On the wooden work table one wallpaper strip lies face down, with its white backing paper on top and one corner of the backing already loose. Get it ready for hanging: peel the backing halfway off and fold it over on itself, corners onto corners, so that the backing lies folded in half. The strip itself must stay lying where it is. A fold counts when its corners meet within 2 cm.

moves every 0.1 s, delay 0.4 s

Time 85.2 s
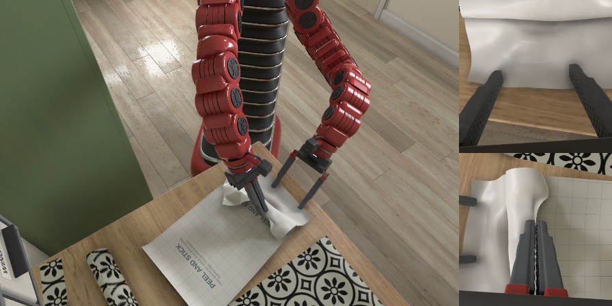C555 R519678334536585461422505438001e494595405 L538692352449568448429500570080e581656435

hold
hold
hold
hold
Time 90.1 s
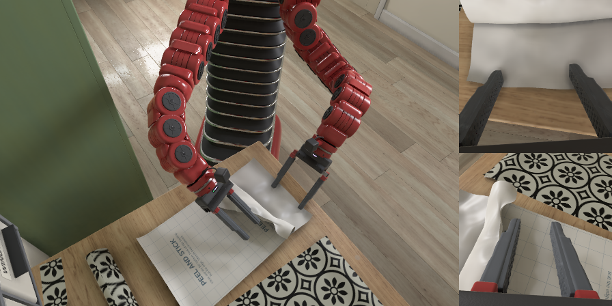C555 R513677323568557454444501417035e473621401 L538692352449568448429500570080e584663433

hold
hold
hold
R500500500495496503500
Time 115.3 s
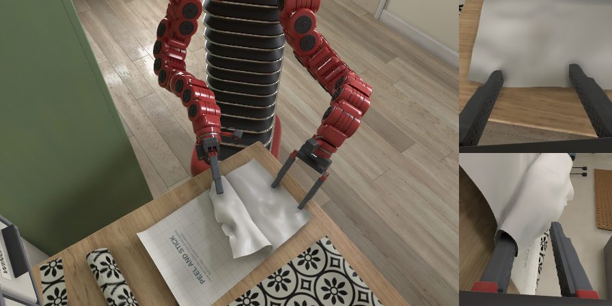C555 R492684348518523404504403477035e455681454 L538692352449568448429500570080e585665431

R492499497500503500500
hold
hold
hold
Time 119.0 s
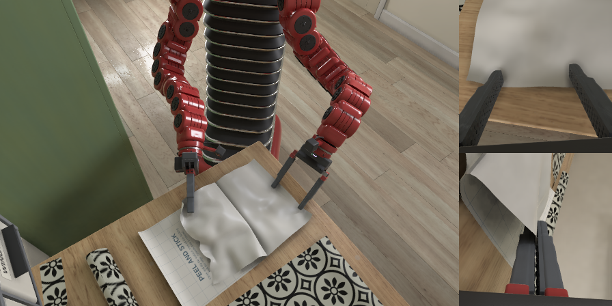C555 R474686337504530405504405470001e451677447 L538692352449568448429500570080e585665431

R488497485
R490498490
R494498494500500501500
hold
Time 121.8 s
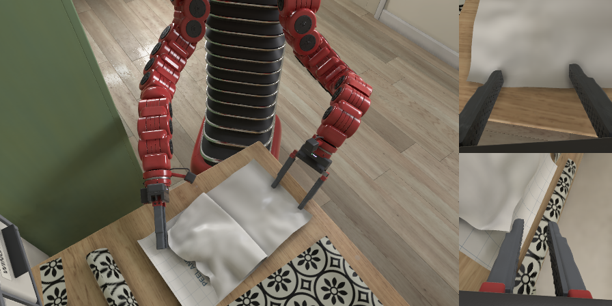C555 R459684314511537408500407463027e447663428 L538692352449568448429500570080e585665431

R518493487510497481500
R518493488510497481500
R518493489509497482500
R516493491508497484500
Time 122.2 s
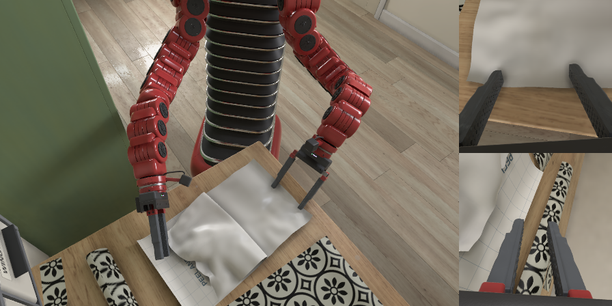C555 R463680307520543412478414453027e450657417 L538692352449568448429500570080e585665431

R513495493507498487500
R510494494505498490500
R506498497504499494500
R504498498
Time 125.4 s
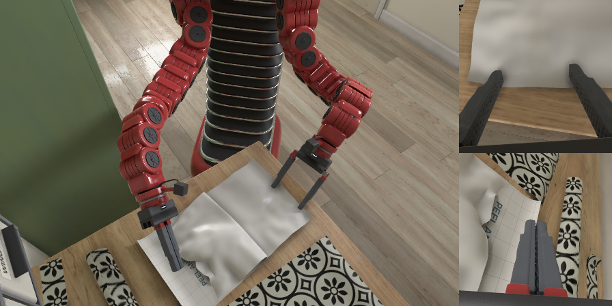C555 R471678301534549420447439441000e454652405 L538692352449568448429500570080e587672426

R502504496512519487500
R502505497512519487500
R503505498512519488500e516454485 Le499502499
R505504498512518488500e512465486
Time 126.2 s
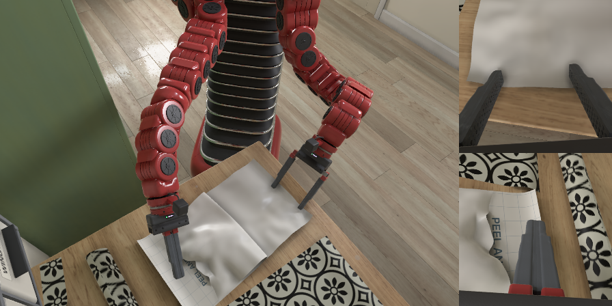C555 R472681298518561423413474459000e471631399 L538692352449568448429500570080e587672426

R498522496507516491500
R499523497506514492500
R500520498 L500507502
R501516499501505497500 L500506502
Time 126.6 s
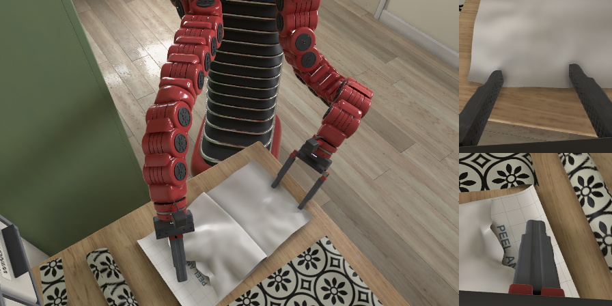C555 R473683296511569428403492478000e473624393 L538692352449568448429500570080e587673426

R501514500 L500504502
R500510501 L500503502
R498505503500501500500 L499503502501501499500
R496503506e501500502 L498503503501502499500
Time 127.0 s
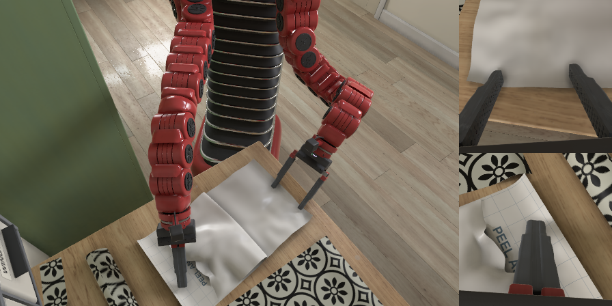C555 R473690295507572431401499489000e472630391 L538692352449568448429500570080e587673426

R493503509501502500500e502497504 L497503503501503499500
R490503512501503500500e503495506 L496503504501503499500
R489503513501503500500e503493506 L496503504501503499500
R489503513501504500500e502494507 L495503505501504499500e498501497
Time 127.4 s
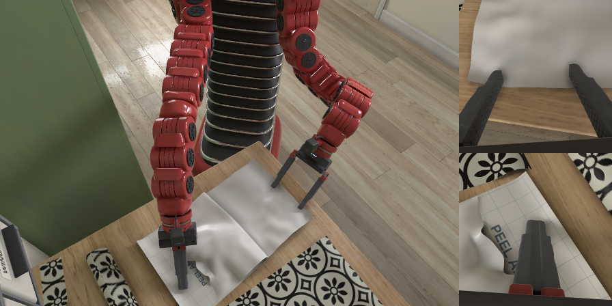C555 R473692295506571430400499491000e473631391 L538692352449568448429500570080e587672426

R490503512e503499507 L495503504501504499500
R491503511501503500500e503502507
R492503509e502505506 L497503503501502499500
R494503507
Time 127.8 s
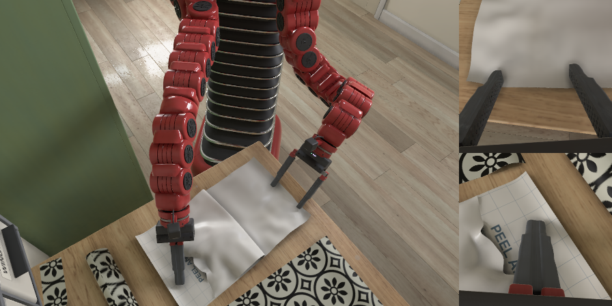C555 R470692298505571430400500493000e473629393 L537692353448569450431500572080e587672426

L498506502
L498509501
hold
R499503501
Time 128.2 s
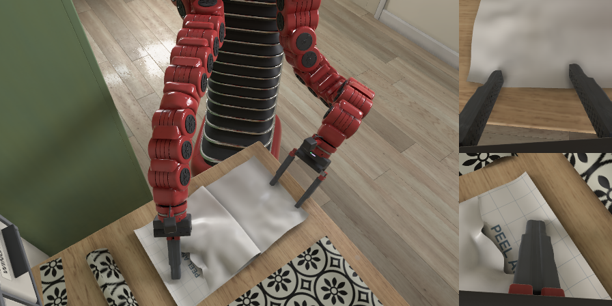C555 R468692301503571429400500496000e474627396 L536692354446569451433500574080e587672425

hold
L499509501
hold
hold
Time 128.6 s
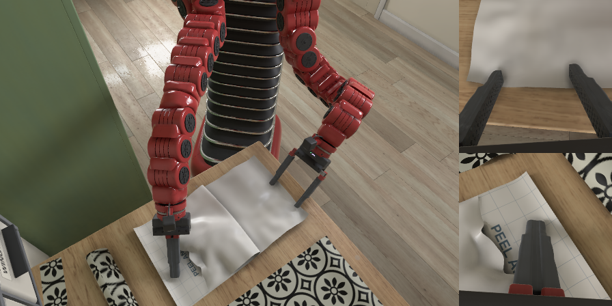C555 R468692301503571430400500496000e474627396 L536692354446568451433500574080e587673425

R503494499500499500500
R508486497499497500500
R519481496498496500500e510495502
R529482496497496500500e518498504
R538487497497497500500e525503505
R540493498497498500500
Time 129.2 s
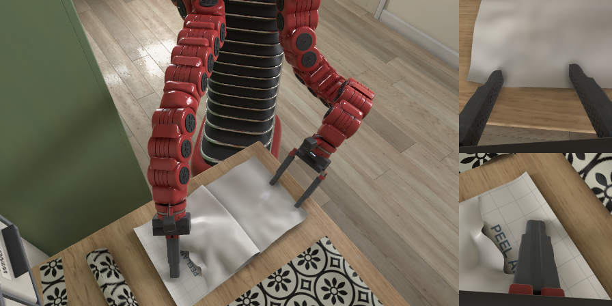C555 R468692301503571430400500496000e474627396 L536692354446568451433500574080e587673425

R539498498497499500500
R534502498497499500500
R526509498
R516514499
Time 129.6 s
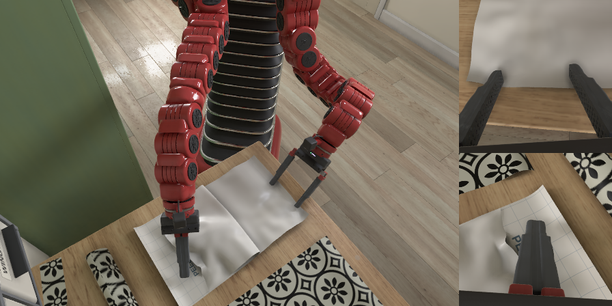C555 R476686300505569428400500492000e479626397 L536692354446568451433500574080e587673426

R508516499
R503513500
R500510500
R499508500
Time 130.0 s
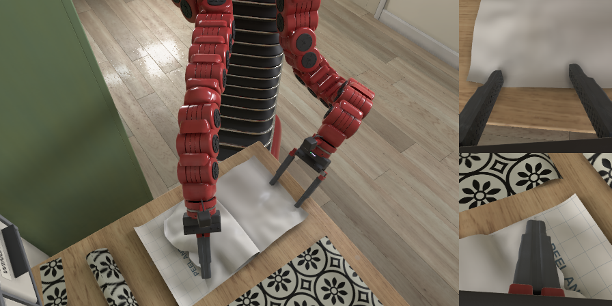C555 R488688299506567426400499491000e487629398 L536692354446568451433500574080e587673425

R498506499499500499500
R495504497
R492504495498500500500
R488504493497500500500
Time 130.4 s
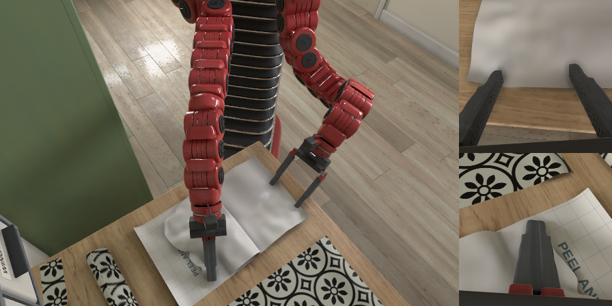C555 R489691299506567426400499491000e487631397 L536692354446568451433500574080e587673425

R486504491496500500500
R484504491496500500500e488507495
R484504491496500500500e486503494
R484504492496500500500e487502494
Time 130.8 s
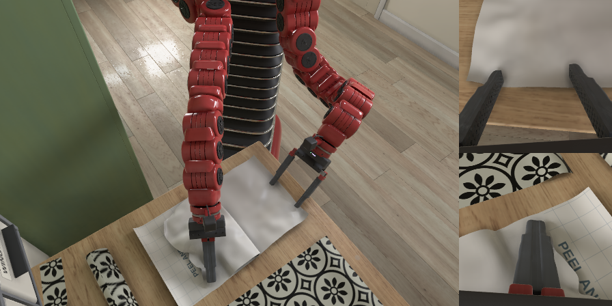C555 R488692298507565424400500491000e486632397 L536692354446568451433500574080e587673425

R488504495e491503496
R491504497499501500500e495505498
Re497503498
hold
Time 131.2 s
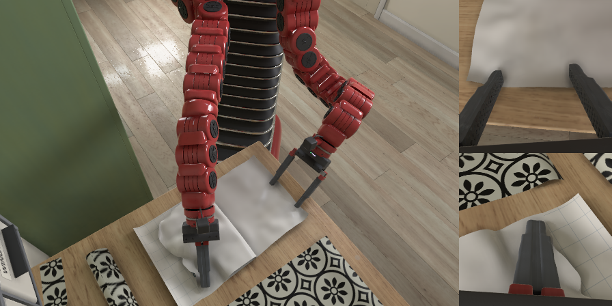C555 R485692295507561421400500491000e483633396 L536692354446568451433500574080e587673425

hold
hold
hold
hold
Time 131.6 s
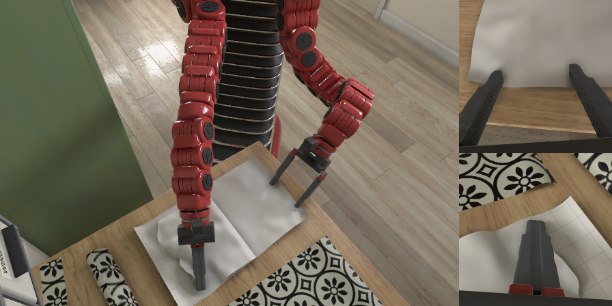C555 R483692294508559420400500491000e481634395 L536692354446568451433500574080e587673426

hold
hold
hold
hold
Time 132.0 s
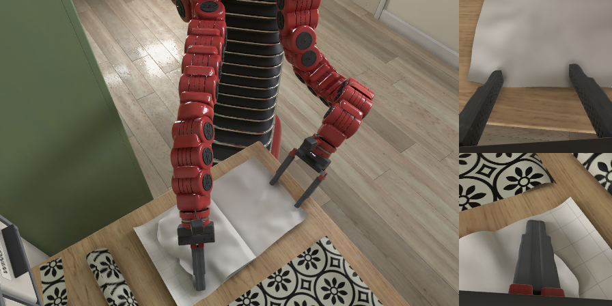C555 R483692294508559420400500491000e481634395 L536692354446568451433500574080e587673426

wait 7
R495505499
R493505498500501500500
R489506495
R486506493499501500500
R484506492498501501500
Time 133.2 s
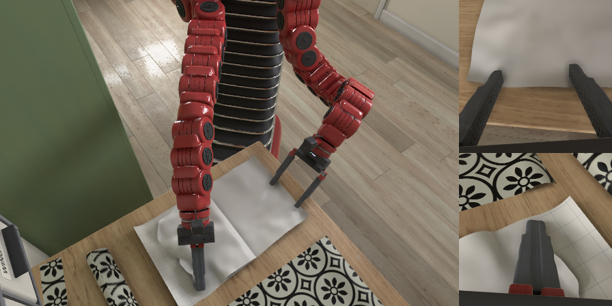C555 R483692294508559420400500491000e481634395 L536692354446568451433500574080e587673426

R483506491498501501500
R482506490497501500500e485509494
R483506491
hold
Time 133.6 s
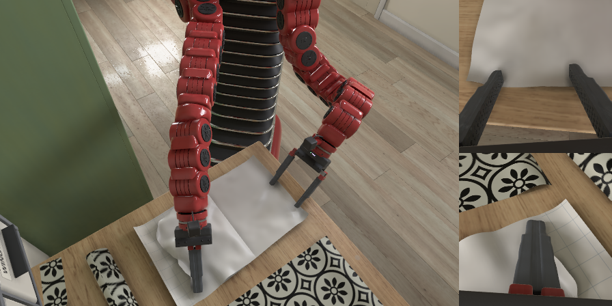C555 R481692293507558419400500491000e479636395 L536692354446568451433500574080e587673426

R490506497
R493506499500501501500
hold
hold
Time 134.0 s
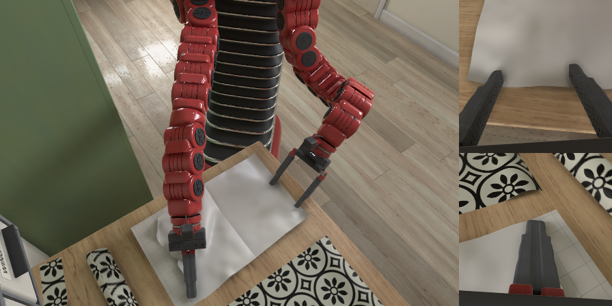C555 R477692289508555417400501491000e475639393 L536692354446568451433500574080e587673426

hold
hold
R496499503e501488499
R499491506502501501500
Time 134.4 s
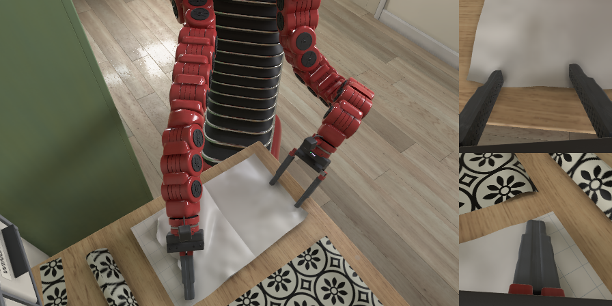C555 R477692289507555417400500491000e475639393 L536692354446568451433500574080e587673426

R506482515505500501500e509455502 Le498502499
R518476524508499501500e515445507
R526478534510499501500e522451515
R529485539511499500500e528469524
R526495540511499500500e531494528 L499509501
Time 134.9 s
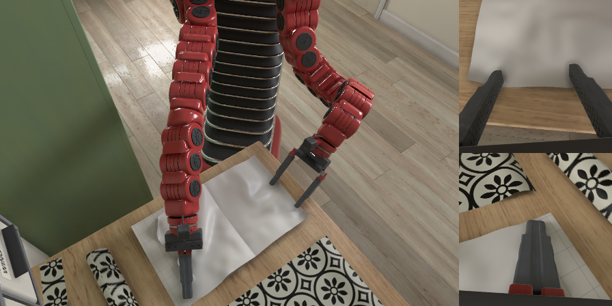C555 R476690290506556417400500492000e476634393 L536692354446568451433500574080e587673425

R520504536510499501500e527503525
R513514526508499502500
R507521515
R502523506 L498509501
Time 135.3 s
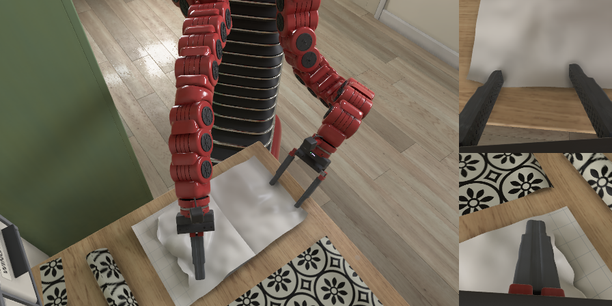C555 R485684301508564424400501490000e483621399 L536692354446568451433500574080e587673425

R499520502
R496514499
R494511497
R490509494499500500500 L499509501
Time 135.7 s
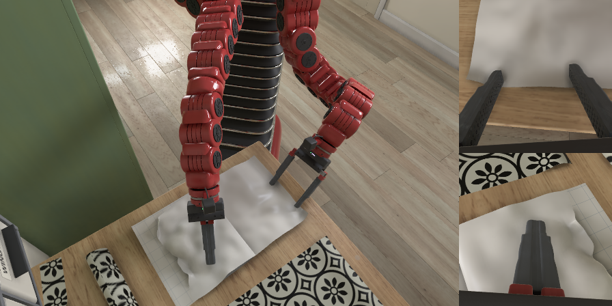C555 R489688308508569428401500489000e487622403 L536692354446568451433500574080e587673425

R485511491499500500500
R481512488499501500500
R478513486499502500500
R476513485499502500500
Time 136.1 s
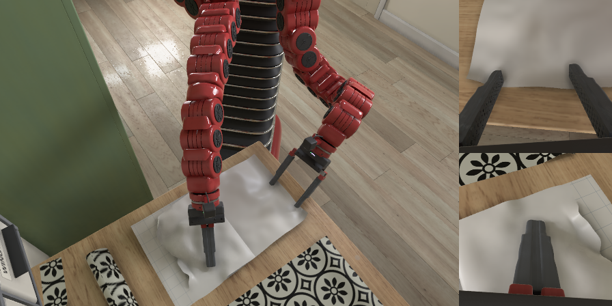C555 R488692307508569428401500489000e487625402 L536692354446568451433500574080e587673425

R477513487499502501500
R500502499501500500500 L499501498500500500500
R500503500501500500500
R501503499 L500501499501500499500
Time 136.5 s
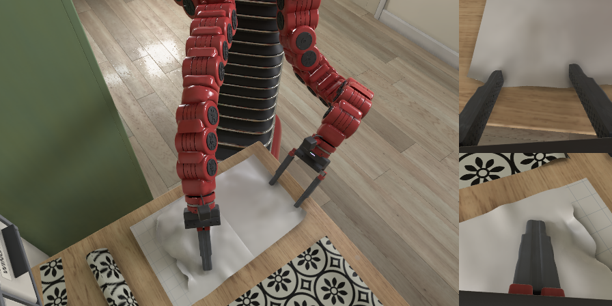C555 R486692305509567426401501489000e483626399 L536692354445567450433500574080e586673425

hold
R499503501
L500501501
hold
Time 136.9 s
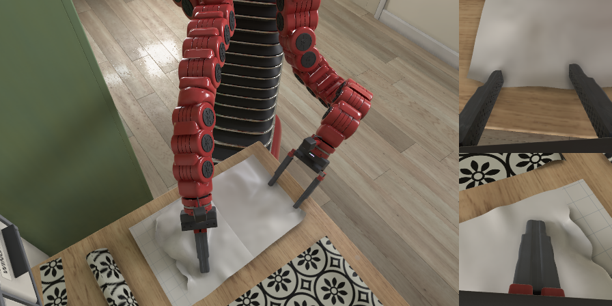C555 R485692304510567426401502488000e482625399 L535692353445567450433500574080e586674426

hold
hold
hold
hold
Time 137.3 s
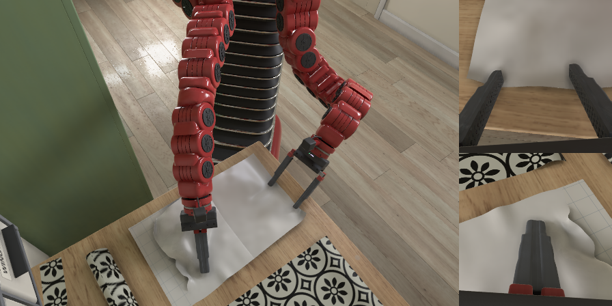C555 R485692304510567426401502488000e482624399 L535692353445567450433500574080e586674425

L501501501
hold
R500503500
hold
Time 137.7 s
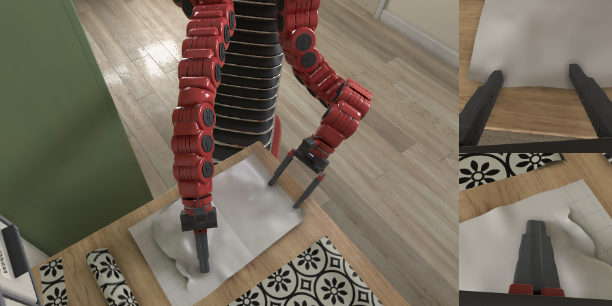C555 R485692304510567426401501488000e482624399 L535692353445567450433500574080e586673425

hold
hold
R499503501
hold
hold
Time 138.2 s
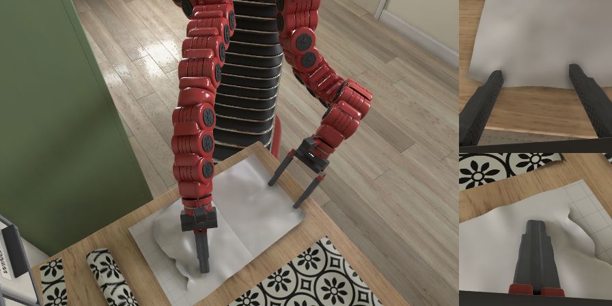C555 R485692304510567426401501489000e482624399 L535692353445567450433500574080e586673426

hold
hold
hold
hold
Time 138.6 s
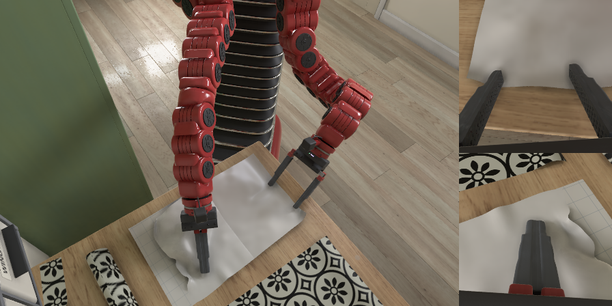C555 R485692304510567426401501489000e482624399 L535692353445567450433500574080e586673426

hold
hold
hold
hold
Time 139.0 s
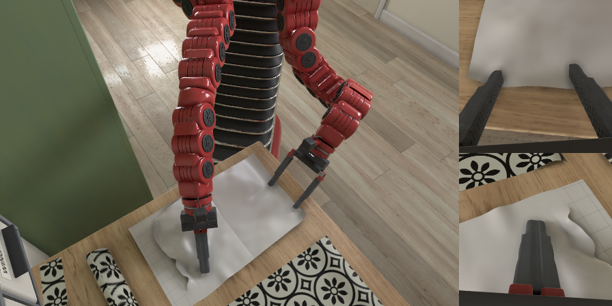C555 R485692304510567426401501488000e482624399 L535692353445567450433500574080e586673426

hold
hold
hold
hold
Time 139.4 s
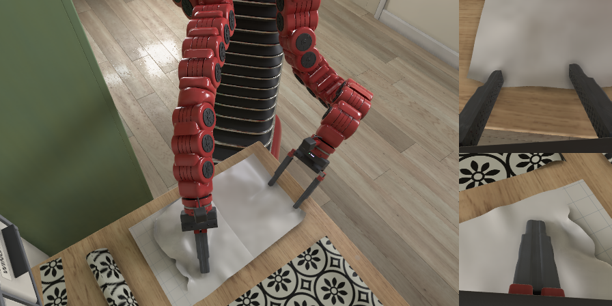C555 R485692304510567426401501488000e482624399 L535692353445567450433500574080e586673426

hold
R499495502500500502528e508507506 L501503500
R498487503499500504500e513510511 L501504500
R496482504498500505500e514511514 L501505501
R495480505497499506500e512510515
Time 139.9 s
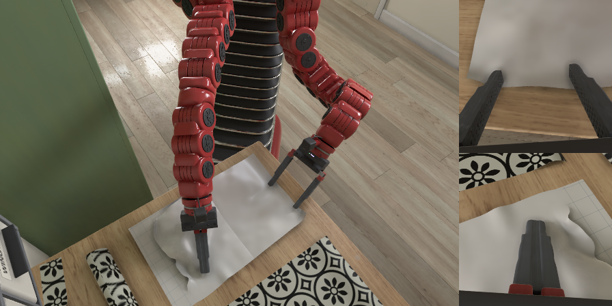C555 R485692304510567426401501488000e482624399 L535692353445567450433500574080e586673426

R494483506497498506500e507509514 L501506501e499501500
R494486507497497506500e505511513 Le499501499
R488487505496498505500e500520514 L501507501e499501499
R488485504496498505500e495532515 Le499501500
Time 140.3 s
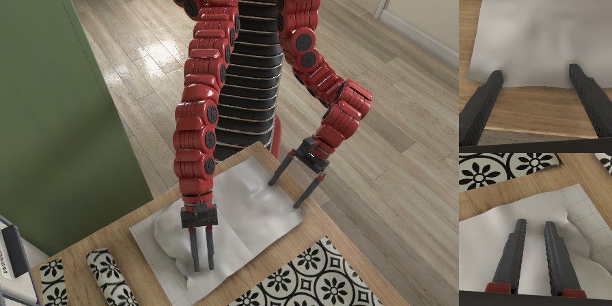C555 R484689305507566426401498488028e485626402 L535692353445567450433500574080e586674426

R490483504496497506500e486541514
R494483505495495508500e476546513 L501508500
R501490510496493509500e470544513
R503497513498493509500e469536512 L501509500
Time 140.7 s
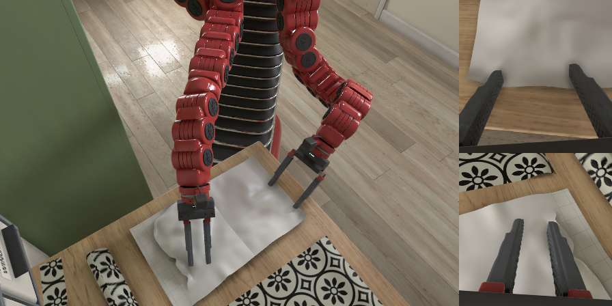C555 R482684306505564423401491486028e487630407 L535692353445566450433500574080e586674426

R502499514498493509500e470527511
R497496515497491512500e463523512
R493494518496490515500e458521515 L501509501
R491493520495489518500e457520515
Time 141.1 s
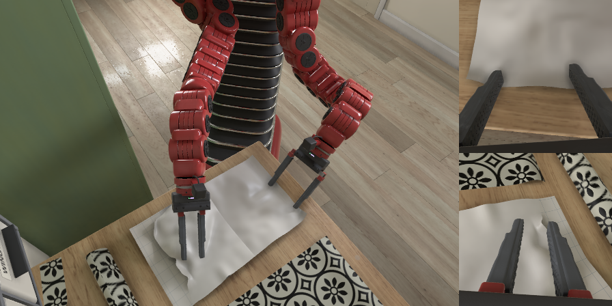C555 R479678308503561421403482482028e481643411 L535692353444566450433500574080e587674426

R491494522495488519500e459516517
R490494522495488519500e463512515
R490492521495487519500e465510515
R489492521495488519500e468511515 Le498503499
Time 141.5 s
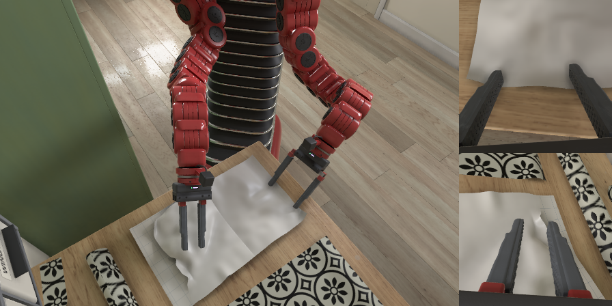C555 R478677313501558418409466475028e471651415 L535692353444566450433500574080e587674426

R489491521495488519500e471511515 Le497503499
R488491522495489520500e473510515 Le496502499
R488492522495489520500e475510517 Le496502500
R486496524495490521500e477512519
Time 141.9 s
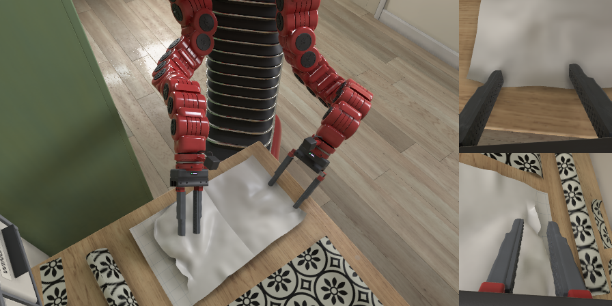C555 R476674321500553415423446467028e459655421 L535692353444566449433500574080e587674426

R485501526496491521500e478514522
R483506527496492521500e479516524
R483507528497492522500e480515526
R483507528496492522500e482516526
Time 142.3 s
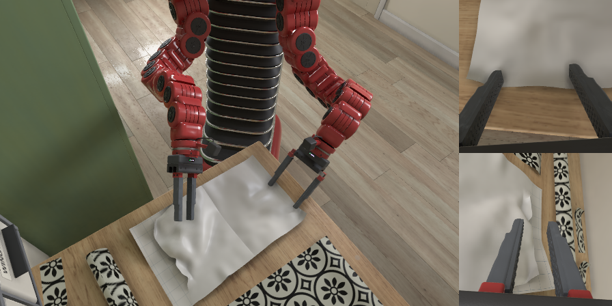C555 R472671329499547412445426462028e448659427 L535692353444566450433500574080e586674426

R483507528496493522500e483517529
R483510528496493521500e484519531
R484513528497494519500e487521532
R485518528498494516500e489523534
